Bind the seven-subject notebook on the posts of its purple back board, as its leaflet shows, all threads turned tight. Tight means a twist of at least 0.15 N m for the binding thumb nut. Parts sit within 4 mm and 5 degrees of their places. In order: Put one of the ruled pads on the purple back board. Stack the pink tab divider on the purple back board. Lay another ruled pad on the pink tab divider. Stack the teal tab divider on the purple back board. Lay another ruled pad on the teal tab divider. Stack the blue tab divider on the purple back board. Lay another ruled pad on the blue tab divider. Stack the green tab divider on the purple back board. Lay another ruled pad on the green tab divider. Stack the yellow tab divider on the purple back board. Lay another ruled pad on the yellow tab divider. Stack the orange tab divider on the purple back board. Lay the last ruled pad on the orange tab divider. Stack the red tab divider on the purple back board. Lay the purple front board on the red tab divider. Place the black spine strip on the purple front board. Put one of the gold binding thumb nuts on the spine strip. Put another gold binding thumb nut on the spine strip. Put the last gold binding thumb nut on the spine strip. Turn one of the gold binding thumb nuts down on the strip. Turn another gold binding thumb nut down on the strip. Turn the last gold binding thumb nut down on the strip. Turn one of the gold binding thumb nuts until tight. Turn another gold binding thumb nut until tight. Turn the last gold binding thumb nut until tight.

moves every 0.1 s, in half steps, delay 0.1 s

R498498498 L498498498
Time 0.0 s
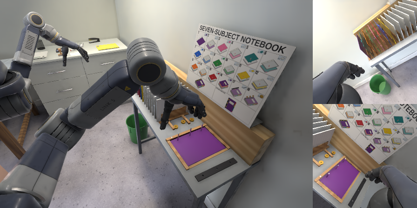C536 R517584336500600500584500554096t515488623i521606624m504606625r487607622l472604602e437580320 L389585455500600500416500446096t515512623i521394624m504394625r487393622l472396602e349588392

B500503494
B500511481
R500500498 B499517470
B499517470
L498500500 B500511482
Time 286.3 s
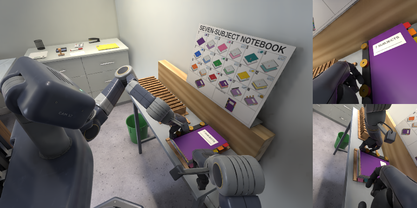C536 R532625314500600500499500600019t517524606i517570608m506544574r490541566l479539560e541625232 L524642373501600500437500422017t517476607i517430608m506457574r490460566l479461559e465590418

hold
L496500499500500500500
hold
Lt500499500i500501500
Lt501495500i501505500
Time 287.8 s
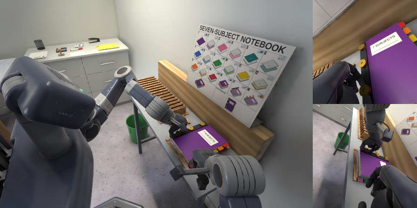C536 R532625314500600500499500600019t517524606i517570608m506544574r490541566l479539560e541625232 L524642373500600501419500441010t518471606i518436608m506456570r490460562l479460557e462593421

L500500498500602500500m500500497r500500497l500500498
L498500498500600500500
L498500498500596500500m500500497r500499497l500499498
L498500498500596500500e488562506
L499500496500598500500
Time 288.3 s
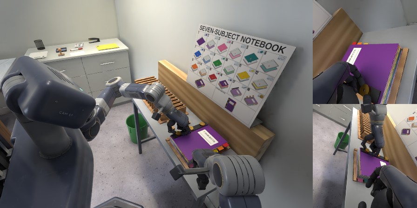C536 R532625314500600500499500600019t517524606i517570608m506544574r490541566l479539560e541626232 L525642373500600501405500531009t518471607i518436608m506456565r490459558l478459553e445612432

L497500495500600500500m500499498r500499498l500499498
L497500497500604500500e552530479
L495500497500608500500e563506473
L495500497502608500500m500499499r499498499e573486467
L495500497502604500500
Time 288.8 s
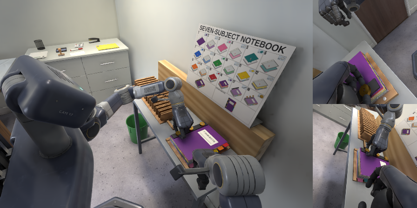C536 R532625314500600500499500600019t517524606i517570608m506544574r490541566l479539560e541625232 L525642372500600500474501596010t518471607i518436608m506455563r490458556l478458551e455622428

L495500497502568500500
L494500499502526500500
L492500500502506500500
hold
L496498499500500500500
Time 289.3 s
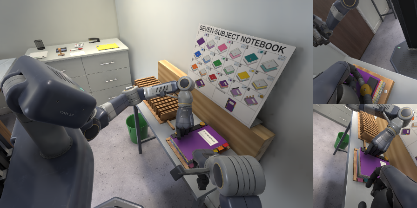C536 R532625314500600500499500600019t517524606i517570608m506544574r490541566l479539560e541625232 L526642372500600499514501599011t520471607i517436609m506455562r490457556l478458551e467620422

hold
hold
Lt497486493i503516490
L498498500500500500500
hold
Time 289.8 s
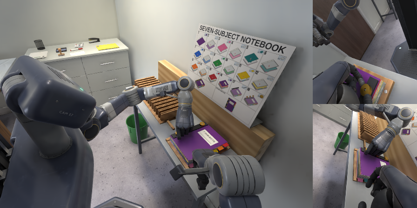C536 R532625314500600500499500600019t517524606i517570608m506544574r490541566l479539560e541625232 L526642372501600498514502599011t520471607i517436609m506455562r489457556l478458551e466621422

hold
hold
Lt500485493i503517491
L498498500500500500500
hold
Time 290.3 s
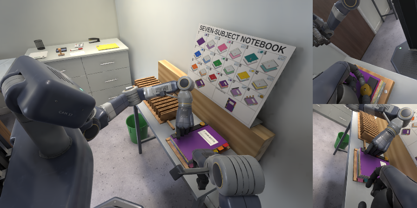C536 R532625314500600500499500600019t517524606i517570608m506544574r490541566l479539560e541625232 L526642372501600497513502599009t515470607i523438609m506455562r489457556l478458551e467621422

Lt505486493i495514491
hold
Lt505492496i494508495
L496500499504500501500t500499499i502503499
L494502499506498501500t499502500i506502500
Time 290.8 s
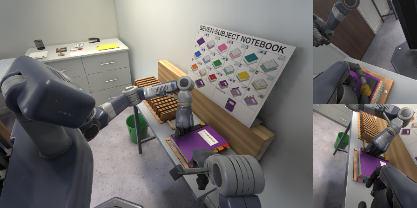C536 R532625314500600500499500600019t517524606i517570608m506544574r490541566l479539560e541625232 L525642372500600498513502599008t513469607i522437609m506455562r489457556l478458551e466621422

L494502499504492501500t499504499i506500499
L494500501502472500500t499505501i503498500
L495500503500436498500t500506501i501492500m500501502r500501501l500501501e446508531
L497500503500410498500t503506500i494490500m500501505r500501502l500500503
L497500503500402500500t505502499i490491500m500500506r500502506l500501504
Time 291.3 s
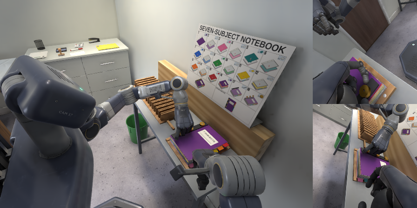C536 R532625314500600500499500600019t517524606i517570608m506544574r490541566l479539560e541625232 L525642372500600501479499598016t511476608i529434608m506455564r490458556l478459552e461621425

L498500502500400500500i490496499m500500506r500501504l501503504e434484528
L498498502500400498500t503498499i494501499m500500506r500501507l501502505
L498498502498402498500m500501505l501501503
L498498500498404500500i499502500e480440506
L496500499500408500500r500500502l501500502e509448496
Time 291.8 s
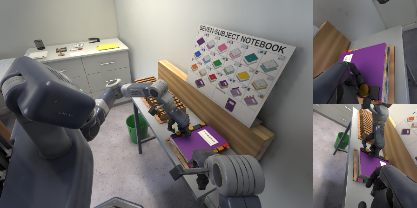C536 R532625314500600500499500600019t517524606i517570608m506544574r490541566l479539560e541625232 L524643373500600501408500540018t516476606i517429607m506456573r490459565l478461558e444615432

L496500499500406500500m500500501e538462486
L498500500498404500500
L498500500500402500500e570434463
L496500499500400500500e578426448
L496498499500400500500
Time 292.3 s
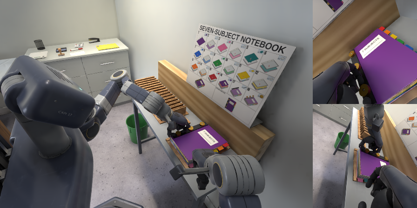C536 R532625314500600500499500600019t517524606i517570608m506544574r490541566l479539560e541625232 L524643373500600500412500452017t517476606i517430607m506456574r490459566l479461560e455600427

L498498500500406500500i499500501e580468436
L498500500502442500500
L496500499502480500500
L496500499500496502500
hold
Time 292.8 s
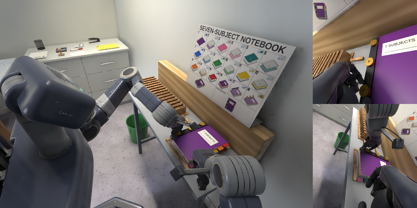C536 R532625314500600500499500600019t517524606i517570608m506544574r490541566l479539560e541625232 L524642373501600501451501413017t517476606i517430608m506456574r490459566l479461560e470592416

L498500500
Lt501496501i501505500
L498500500500502500500
Lt501496500i501505500
L498500502498502500500i500505500
L498500502498504500500t499503500i500505500
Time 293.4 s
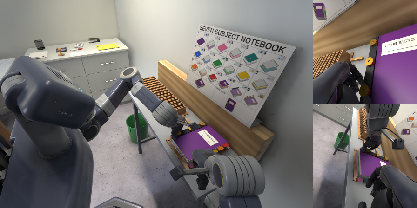C536 R532625314500600500499500600019t517524606i517570608m506544574r490541566l479539560e541625232 L524642373500600500450500414011t518472607i518435608m506456574r490459566l479461560e469592416

L498500500500506500500t499500499i500502499
L498500500500510500500t500493497i501506496m500500497r500500498l500500498
L498500500500526500500t501487495i502511494r500500497
L500498500500546500500t501487495i502513493m500500497l501500497
L500498500500574500500t502486494i503515493m500500497r500500497l501499497e438522545
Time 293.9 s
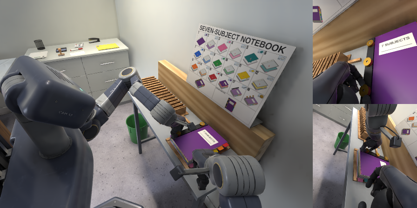C536 R532625314500600500499500600019t517524606i517570608m506544574r490541566l479539560e541625232 L524643373500600500440500420010t517472606i518437607m506456572r490459564l479461558e467593418

L500500500500596500500m500500497r500500497
L500500500500602500500m500500497l501500498e416556553
L500500500498598500500m500500497r500500497l500500498e424548538
L500500498498594500500
L498500498500592498500m500500497r500499497l500500498e468560515
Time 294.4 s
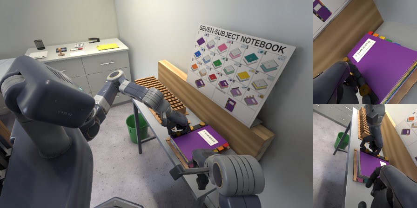C536 R532625314500600500499500600019t517524606i517570608m506544574r490541566l479539560e541626232 L524642373499600500400499492009t516471607i519437608m506456567r490460561l479460555e447603430

L498500498500592498500
L498500498500594500500m500500497r500499498l500499498
L498500498500596500500
L498500498500602500500
L497500497500608500500m500499499r500499499l500499499e572508471
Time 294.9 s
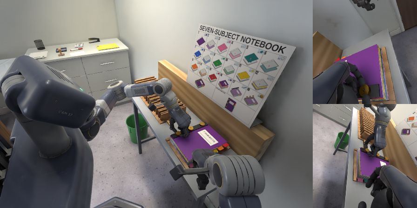C536 R532625314500600500499500600019t517524606i517570608m506544574r490541566l479539560e541625232 L525642373500600500431500572009t516471607i519437608m506456563r490459557l478459552e448619431

L497500497500610500500e573486467
L497500497500602498500
L497500497500562498500
L496500499500522500500
hold
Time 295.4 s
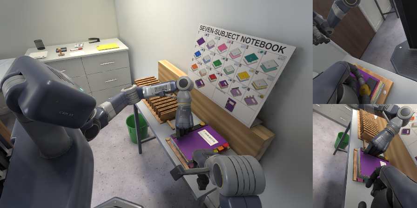C536 R532625314500600500499500600019t517524606i517570608m506544574r490541566l479539560e541625232 L525642372500600499513501599009t516471607i519437608m506455562r490458556l478458551e466619423

hold
L498498500500500500500
hold
Lt504487493r500499499
hold
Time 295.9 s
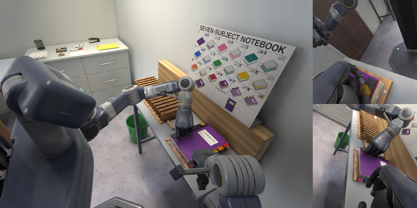C536 R532625314500600500499500600019t517524606i517570608m506544574r490541566l479539560e541625232 L525642372499600499516501599009t516471607i519437608m506455562r490458556l478458551e467619422

Lt503488495i501513493
L496500499502498498500t501495498i500506498
L496500499502496498500t500501500i501500500r500501501
L496500499502492500500t500502500i501498500
L498500502500484500500t500503500i501496500
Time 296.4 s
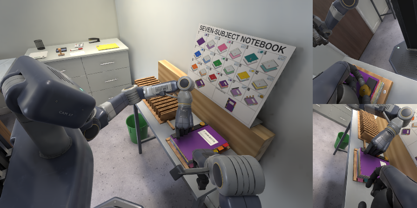C536 R532625314500600500499500600019t517524606i517570608m506544574r490541566l479539560e541625232 L525642372500600500512500599011t516472607i519436608m506455562r490458556l478458551e466619422

L498502502500454498500t500504500i500495500
L498500502500418498500t500505500i499493500m500501504r500501502l500501503e432506536
L497500503500400500500t500503500i498494500m500501506r500502506
L497500503500396500500i498498499m500500506l501502506e425484532
L500498502500400498500t501499499m500500506
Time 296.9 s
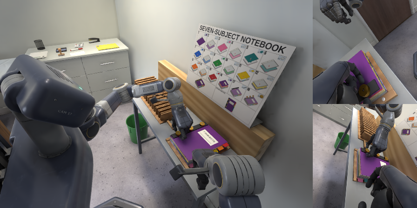C536 R532625314500600500499500600019t517524606i517570608m506544574r490541566l479539560e541626232 L525643373499600501442499581019t516477607i517429608m506456568r490460561l478460554e449618430

L500496500500404498500i500501500m500500506r500500502l500500503
L498498500498408498500r500500502l500500502e470438505
L496500499498410500500r500500502
L496500499498408500500r500500502e517444489
L496500499500404500500r500500502l501500501e548458480
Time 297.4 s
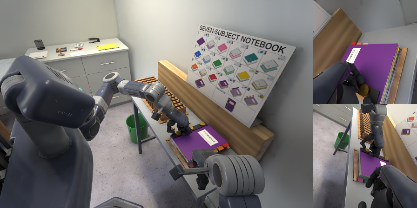C536 R531625314500600500499500600019t517524606i517570608m506544574r490541566l479539560e541626232 L524643373500600500400500506018t517476606i517430607m506456574r490460565l478461558e444603431

L498500502500402500500
L498500500500398500500
L496500499500396500500i499500501e589448440
L496500499500396500500e587456432
L496498499500410502500e570464436
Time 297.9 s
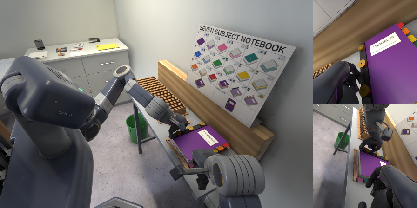C536 R532625314500600500499500600019t517524606i517570608m506544574r490541566l479539560e541625232 L524642373501600500431500428017t517476606i517431607m506456574r490460566l479461559e461592422

L496498499502448502500
L496500499
hold
hold
Lt500495501i500505500
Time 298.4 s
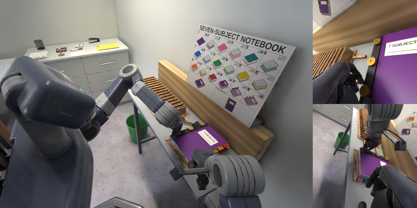C536 R532625314500600500499500600019t517524606i517570608m506544574r490541566l479539560e541625232 L524642373500600501458501409018t517476606i517430608m506456574r490460566l479461559e470587413

L498500500498502500500
Lt500496500i501505500
L498500502500502500500t500503500i501505500
L498500502500506500500t500501499i500502499
L498500500500512500500t500494497i501507497m500500498r500500498l500500499
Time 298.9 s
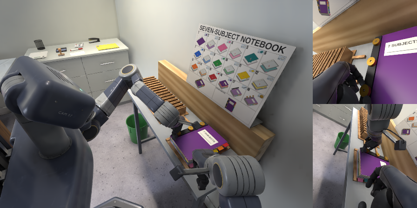C536 R532625314500600500499500600019t517524606i517570608m506544574r490541566l479539560e541625232 L524642373500600500456500410013t517474607i518436608m506456574r490460566l479461559e470588414

L498500498500526500500t501487495i502511494m500500497r500500497l500500497
L498500500500546500500t501487495i502513493m500500497
L500500500500576500500t501487495i503515493m500500497r500500497l501500497e447546554
L500500500500600500500t501486495m500500497r500500497
L500500500498604500500m500500497l500500498
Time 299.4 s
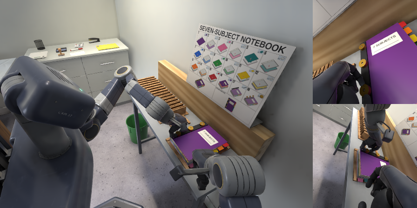C536 R532625314500600500499500600019t517524606i517570608m506544574r490541566l479539560e541625232 L524642373499600500420500440010t518471606i518437608m506456570r491460562l479461556e462592421

L500500498500602500500t500486494m500500497r500500497l500500498e427566543
L498500498500598500500
L498500498498596500500m500500497r499500497l500499498
L498500498498594500500e486566507
L497500497500594500500i503516491m500500497r500499498l500499498
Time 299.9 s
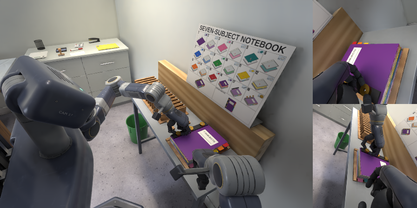C536 R532625314500600500499500600019t517524606i517570608m506544574r490541566l479539560e541626232 L525642373500600500408500539009t518471607i518436608m506456565r490460558l479460553e444614432

L497500497500596500500
L495502495500602502500e554532479
L493502494500610502500i497516491m500499499r499498499l500499499e565510474
L493502496500614500500e580492465
L493500496500610500500t505487493e584484458
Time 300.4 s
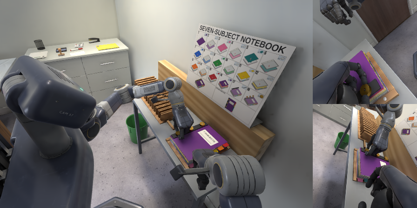C536 R532625314500600500499500600019t517524606i517570608m506544574r490541566l479539560e541625232 L525642372500600500472500596009t515470607i522436609m506455563r490458556l478459551e454621428

L494500499502572500500
hold
L492500500502506502500
hold
L494500501502500500500
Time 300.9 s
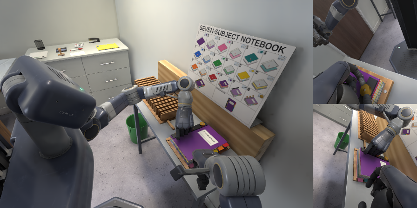C536 R532625314500600500499500600019t517524606i517570608m506544574r490541566l479539560e541625232 L525642372500600499515501599010t519471607i519437609m506455562r490458556l478458551e466619422

hold
L496498499500500500500
hold
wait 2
L498498500500500500500
hold
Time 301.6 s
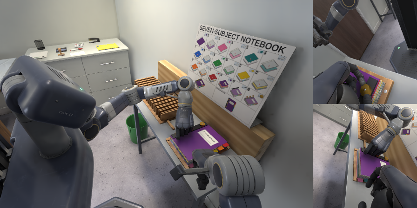C536 R532625314500600500499500600019t517524606i517570608m506544574r490541566l479539560e541625232 L525642372501600499515501599010t519471607i519437609m506455562r490458556l478458551e466619422

hold
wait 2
L494500501502498500500t500493497i500508496
L492500500504496501500t500500499i500501500
L494500501504492501500t500502500i500499500
L494502501502480500500t501503500i501497500
